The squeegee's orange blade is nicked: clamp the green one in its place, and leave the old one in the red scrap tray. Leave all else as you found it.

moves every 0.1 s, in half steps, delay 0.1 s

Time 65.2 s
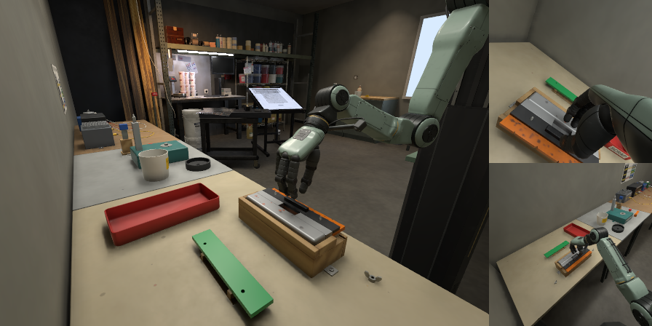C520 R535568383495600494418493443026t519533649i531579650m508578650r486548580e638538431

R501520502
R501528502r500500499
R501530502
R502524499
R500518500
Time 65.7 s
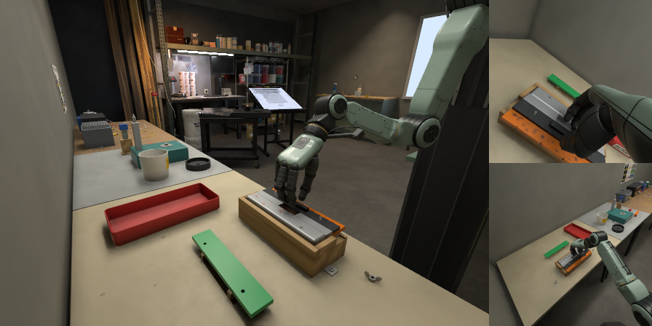C520 R535574384496600494418493443027t519533649i531579650m508579650r486548579e640538431

R500510500
hold
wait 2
Rt500505500i500497500m500496500
Rt500506500i500495500m500495500
Rt500506500m500495500
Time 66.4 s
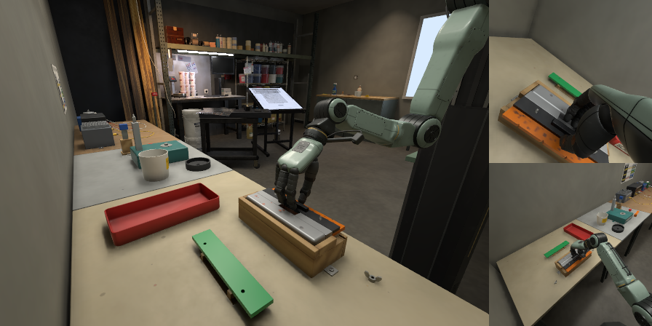C520 R535576384496600494418493443020t519537649i531576650m508576650r486548579e640539431

Rt500505500i500495500m500495500
Rt500505500i500495500m500495500
Rt500505500i500495500m500495500
Rt500501500i500495500m500495500
Rt500500499i500495500m500499500
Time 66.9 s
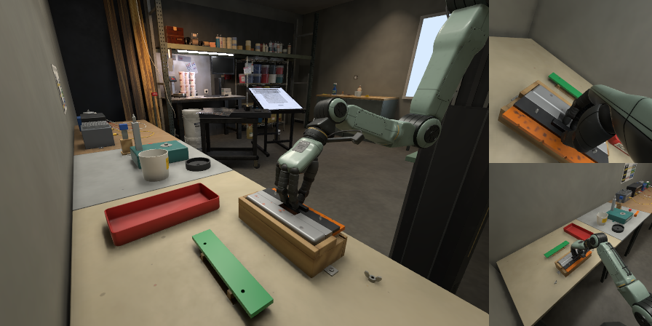C520 R535575384495600494418493443010t520541650i531570650m508569651r486548579e640539431

Rt500507498i499498499m500497498
Rt501515496i499496498m499495497r500500497
Rt502521493i498494497m499492496r500500496
Rt502520493i498492497
R500496500m499491496r500500497
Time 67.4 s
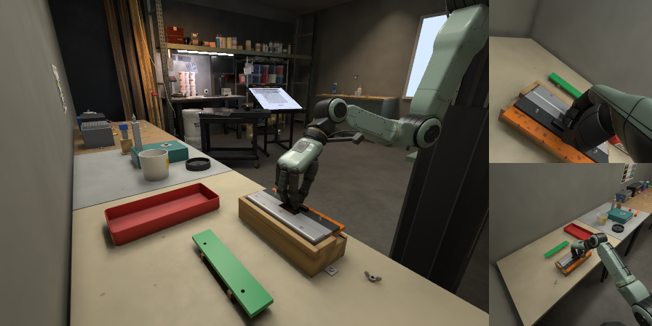C520 R535576384496600494418493443007t519543649i531569650m508569650r486548576e640539431

R498490501t502519494r500500497
R498484501r500500497
R500478500m500491496r500501497
R500472500r500501497
R500466500
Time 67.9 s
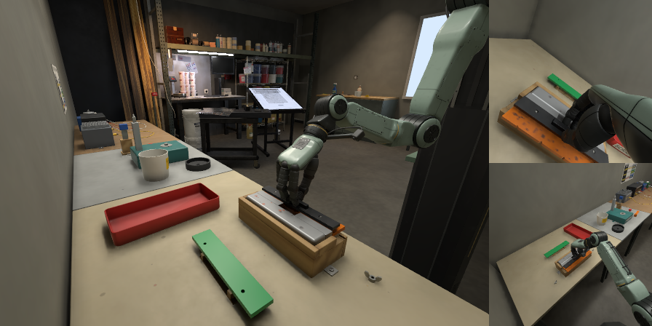C520 R535572384495600494418493443007t519543649i530569650m508569650r486549572e639538431

R500466500r500501497
R500472500
R500482500
R500492500r500502499
hold
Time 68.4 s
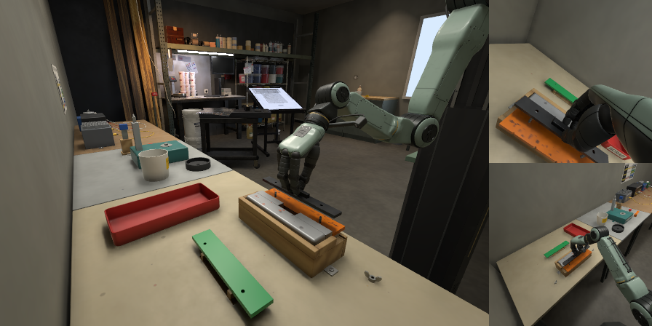C520 R535565384495600494418493443007t519543649i530569650m508569650r486550568e638538430

hold
R501498487
R500498469
R499498442
R499498419
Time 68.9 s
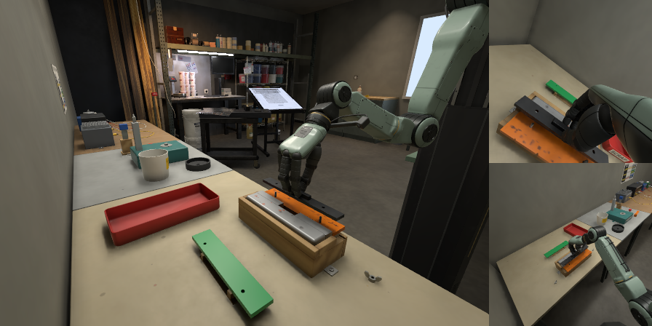C520 R535565375496600494418493443007t519543649i530569650m508569650r486552568e636537428

R499498405
R499498397
R498498395
R498498393498498501500
R498498393
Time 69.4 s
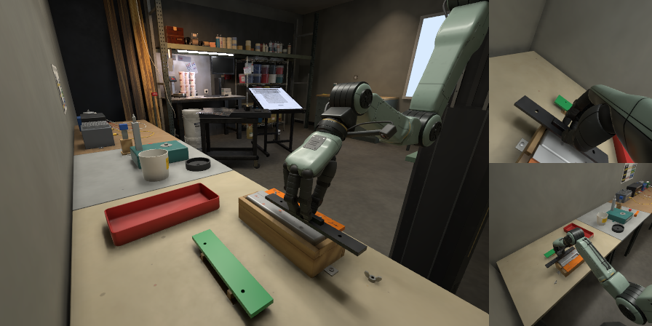C520 R534565349496600495419494442007t519543649i530569650m508569650r486552568e629533417

R498498395
R498500395
R500508399
R500538423
R500572454499500502500
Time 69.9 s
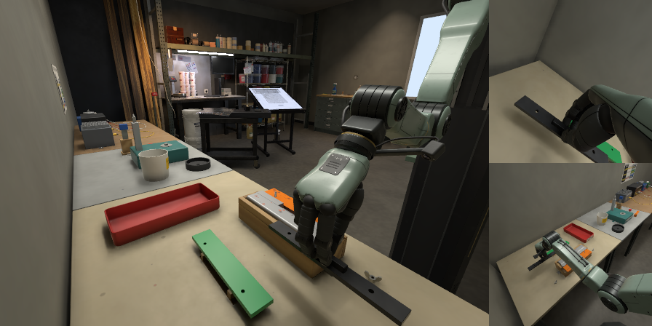C520 R534569322496600495419494442007t519543649i530569650m508569650r486552568e622526402

R499590482
R499590496
R501572504
R501550504
R499532502
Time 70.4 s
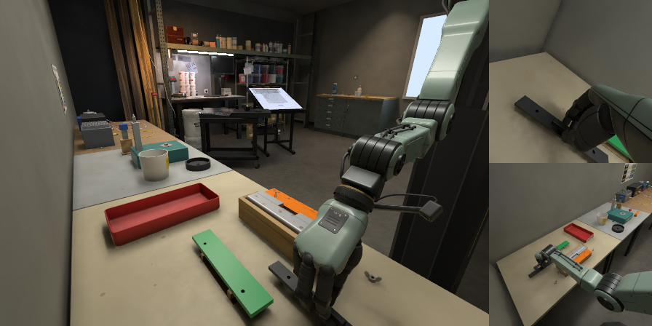C520 R534590319496600494419493442007t519543649i530569650m508569650r486552568e622525401

R501520502
R501508502
R501502502
hold
hold
R500502500t501509497i500496498m500495498
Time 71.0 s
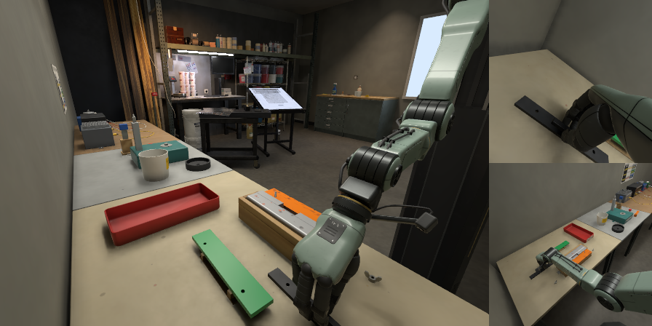C520 R534593320495600494419493442007t519543649i530569650m508569650r486552568e622525401

Rt500499500i500499500m500499500
Ri500501500m500501500
hold
Rt500500499i500501500m500501500
R501500502t500499500i500501500m500501500
R501488502t500495500i500505500m500505500r500500501
